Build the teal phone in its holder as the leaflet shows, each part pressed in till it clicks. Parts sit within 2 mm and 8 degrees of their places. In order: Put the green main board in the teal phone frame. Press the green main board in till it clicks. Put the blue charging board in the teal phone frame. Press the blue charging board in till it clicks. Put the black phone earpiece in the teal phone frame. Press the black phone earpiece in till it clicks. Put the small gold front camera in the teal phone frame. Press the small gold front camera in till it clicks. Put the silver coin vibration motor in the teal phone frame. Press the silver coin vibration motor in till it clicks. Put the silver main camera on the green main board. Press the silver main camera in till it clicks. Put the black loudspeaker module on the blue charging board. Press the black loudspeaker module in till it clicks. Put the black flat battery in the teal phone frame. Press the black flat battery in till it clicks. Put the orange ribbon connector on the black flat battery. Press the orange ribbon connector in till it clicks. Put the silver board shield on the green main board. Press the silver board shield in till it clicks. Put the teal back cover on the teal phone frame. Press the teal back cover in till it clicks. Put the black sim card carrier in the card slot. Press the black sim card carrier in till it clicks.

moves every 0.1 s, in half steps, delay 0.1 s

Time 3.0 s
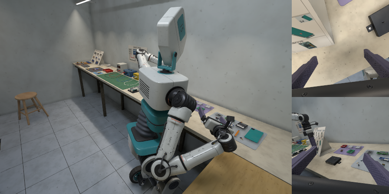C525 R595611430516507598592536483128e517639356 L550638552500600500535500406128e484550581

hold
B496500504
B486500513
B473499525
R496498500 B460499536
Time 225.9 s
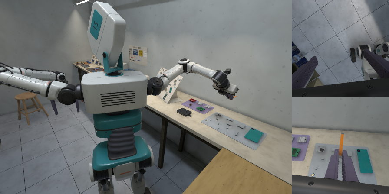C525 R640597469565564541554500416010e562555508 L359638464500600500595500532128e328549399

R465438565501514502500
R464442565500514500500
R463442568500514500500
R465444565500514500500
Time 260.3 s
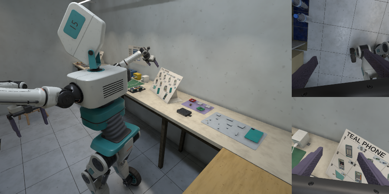C525 R524585639542565563583500445096e433580581 L334638415500600500551500586128e352549346

R577454470500486500500
R560466477500490500500
R537478484502494499500e548486507
R517488494
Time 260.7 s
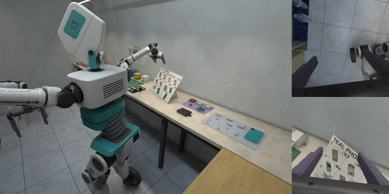C525 R537578634536565567588500452096e448572584 L334638415500600500551500586128e352549346

R506496499
hold
hold
B499500497
B496500489
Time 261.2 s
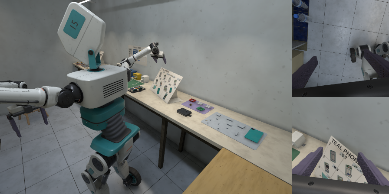C525 R538577634537565567588500452096e449572584 L334639416500600500551500586128e352549346

B492500477
R504502498 B488500465
R505502497 L501500502 B484501455
R504500498 B481501446
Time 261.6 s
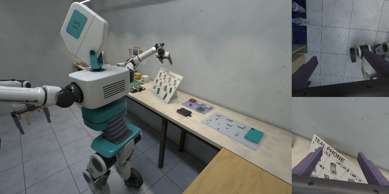C525 R561577619543565563582500443096e467572579 L335639424500600500560500580128e346549353

B479501439
R502500499 B477501433
B475502428
B474502425
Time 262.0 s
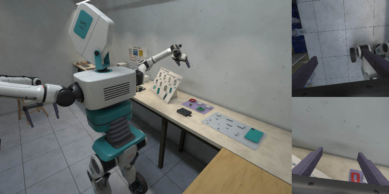C525 R602577584555565552569500427096e502572564 L341639439500600500575500566128e336549368

L500500500 B474502425
B475502427
B476502431
B478501436
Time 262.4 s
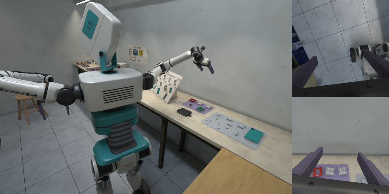C525 R637577536566565539551500414096e536572539 L350639455500600500588500547128e330549386

B481501442
B483501451
B486501461
R498498501 B491500472
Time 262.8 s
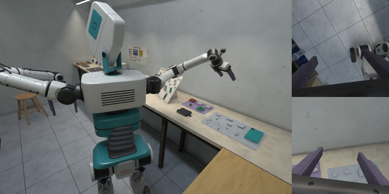C525 R655577499571565528537500407096e555572518 L358638463500600500594500533128e327549399

R497500504 L500500500 B495500484
R497500508 L498500501
hold
hold
